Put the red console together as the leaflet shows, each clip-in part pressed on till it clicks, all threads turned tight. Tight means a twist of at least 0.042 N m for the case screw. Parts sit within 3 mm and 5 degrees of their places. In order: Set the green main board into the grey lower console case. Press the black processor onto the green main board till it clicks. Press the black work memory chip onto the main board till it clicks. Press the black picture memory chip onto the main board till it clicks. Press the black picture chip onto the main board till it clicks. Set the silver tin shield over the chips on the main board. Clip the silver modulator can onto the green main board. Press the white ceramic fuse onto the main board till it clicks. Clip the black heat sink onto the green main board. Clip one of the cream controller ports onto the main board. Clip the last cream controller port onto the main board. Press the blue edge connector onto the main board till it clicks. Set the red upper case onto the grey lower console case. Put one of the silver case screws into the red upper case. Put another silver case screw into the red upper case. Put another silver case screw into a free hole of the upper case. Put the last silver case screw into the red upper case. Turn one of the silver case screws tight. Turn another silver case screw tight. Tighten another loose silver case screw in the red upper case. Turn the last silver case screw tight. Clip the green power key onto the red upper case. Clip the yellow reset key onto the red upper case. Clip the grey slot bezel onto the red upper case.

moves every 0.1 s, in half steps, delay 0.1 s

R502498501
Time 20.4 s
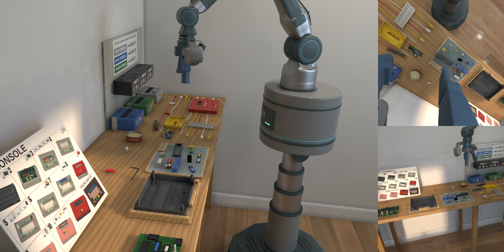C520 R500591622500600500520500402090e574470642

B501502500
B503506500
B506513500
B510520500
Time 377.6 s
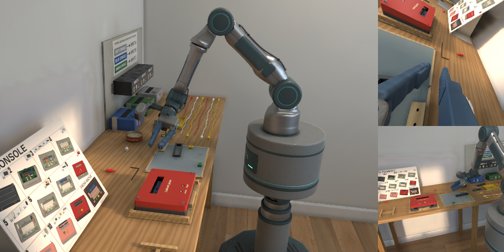C520 R467651597461555426408483536024e535530643

R497500501488534488500
R497502501488534488500
R497504501487534490500
R497506501487534490500
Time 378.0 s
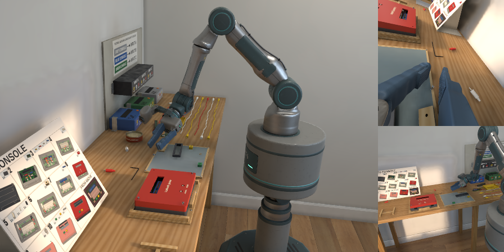C520 R466652597448552432419495559024e535530640

R497508501487532490500
R497512501488530492500
R499520502492524494500
R502522501495514496500
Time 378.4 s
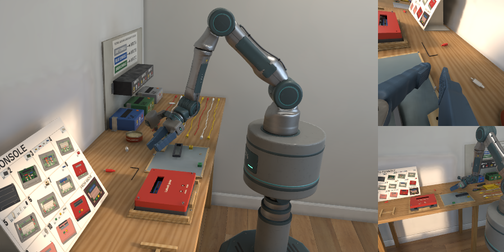C520 R465654598437550441435507575024e534531637

R502514501498506499500
hold
hold
hold
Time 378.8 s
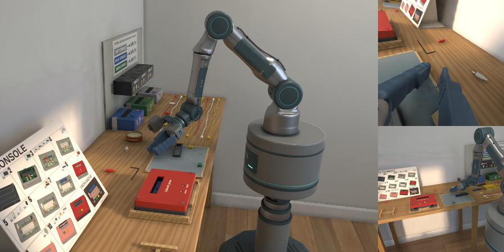C520 R465657598435550443438509578024e532533636

hold
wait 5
R498508499498500499489
R494516499
R496518500
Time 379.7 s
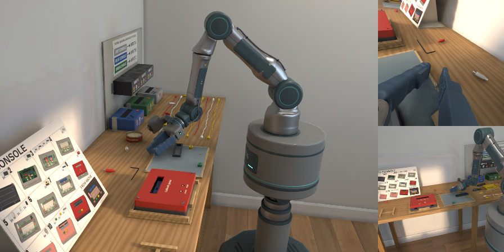C520 R464659598435550443438509578018e531535636

R500512500
R503506499
hold
hold
hold
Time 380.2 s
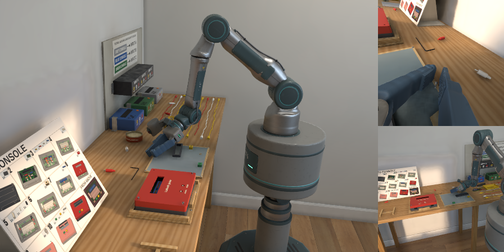C520 R464661598435549442438510578013e529536636

hold
hold
R502502501
hold
R503504499
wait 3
R502500501
R502498501
R504498500
R507496499
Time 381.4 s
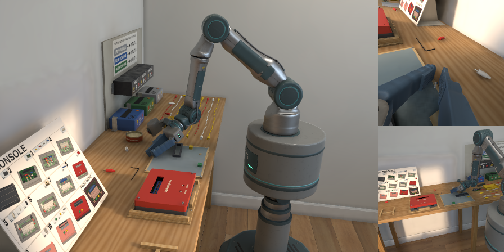C520 R464661598435549442438510578013e529536636

hold
R504498500
hold
R502500501
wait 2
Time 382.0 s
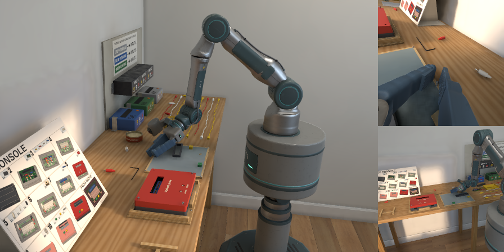C520 R464661598435549442438510578013e529536636

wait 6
R503500499500500500494
hold
hold
hold
R500498500502500501497
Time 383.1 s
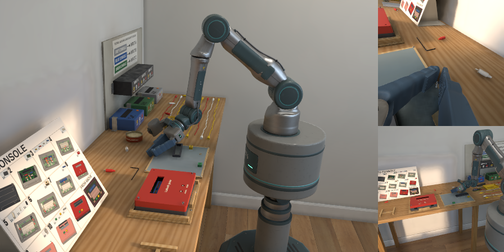C520 R464661598435549442438510578005e529536636

hold
hold
hold
hold
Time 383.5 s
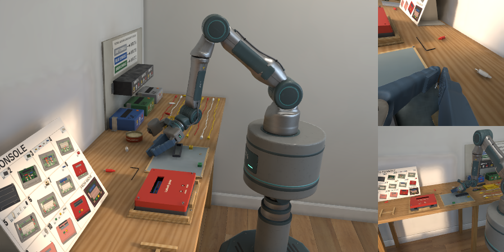C520 R464661598435550443438509578004e529536636

R502496501
hold
R503494499
R503494499
R504494500
R504496500
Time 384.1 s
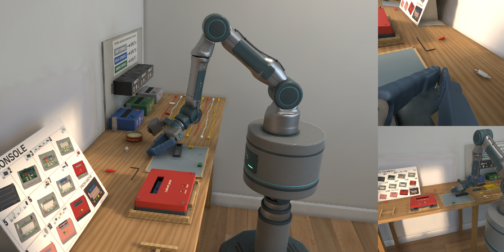C520 R464660598435550443438509578003e530536636

hold
hold
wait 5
R501496498500492500500
R502496496500486500500
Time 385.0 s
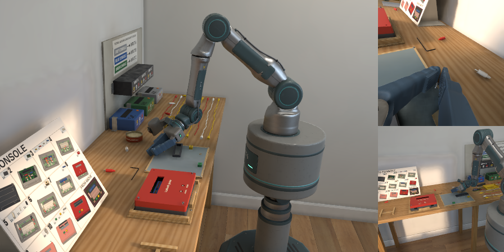C520 R465660598436550441437509577003e530536637

R503498495500478500500
R503498493500474500500
R503498495500476500500
R503498497500482500500
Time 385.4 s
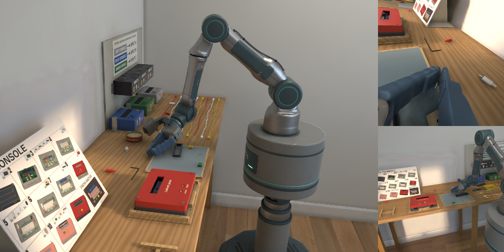C520 R465660597447550432425509565003e529537640

R503498499500490500500
hold
hold
hold
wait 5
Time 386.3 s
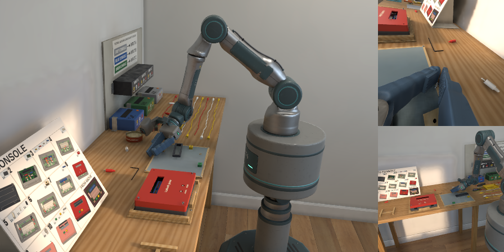C520 R465660597450550429422509562003e528538641

hold
R503500499
R503502499
R501502498
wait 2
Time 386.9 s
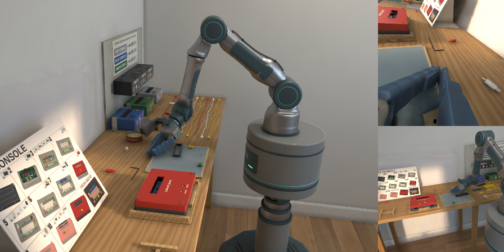C520 R465661596450550429422509562003e528538641

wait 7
R503498499500500500507
hold
hold
hold
hold
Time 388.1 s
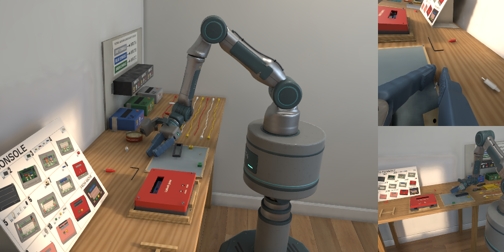C520 R465661597450550429422509562012e528538641

hold
hold
hold
R503498499
hold
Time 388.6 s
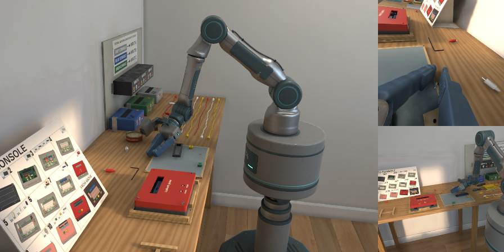C520 R465661597450550429422509562012e528538641

hold
R500498500
R500496500
R500494500
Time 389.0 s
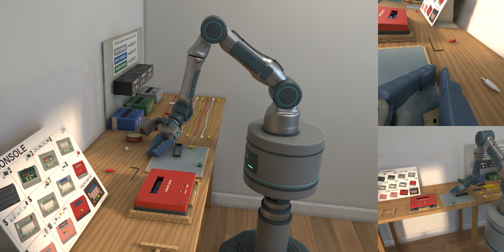C520 R465661597450550429422509562013e528538642

R500492500
R502494501501506498500
R501496503502514496500
R502498505503522495500
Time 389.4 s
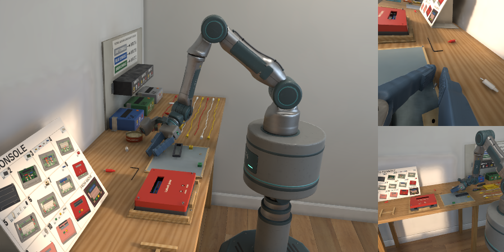C520 R465660597448551431424510564013e529537641

R501500507503526493500
R501498507505524494500
R502498505504518495500
hold
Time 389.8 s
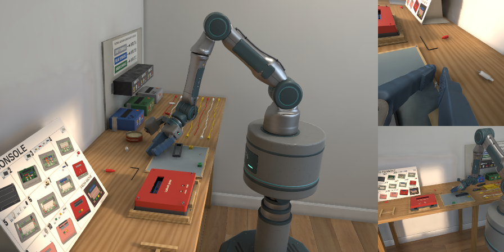C520 R464660598440555442436511576013e532533637

hold
R502500501500500500500
R503502499
hold
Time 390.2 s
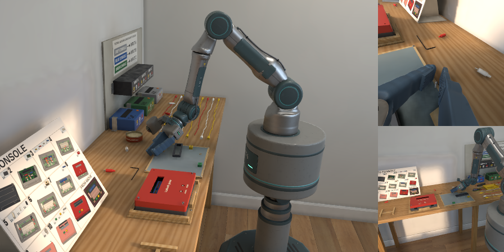C520 R464661599439555443438511578013e532534636

hold
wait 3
R503500499
hold
hold
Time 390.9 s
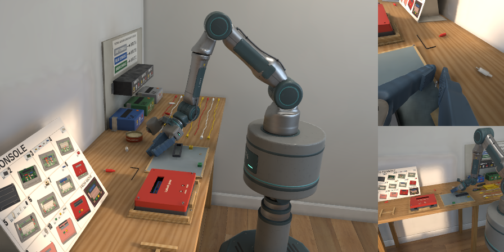C520 R465661598439555443438511578013e531534636

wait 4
R501498498
R501498498500500500496
R503498499
hold
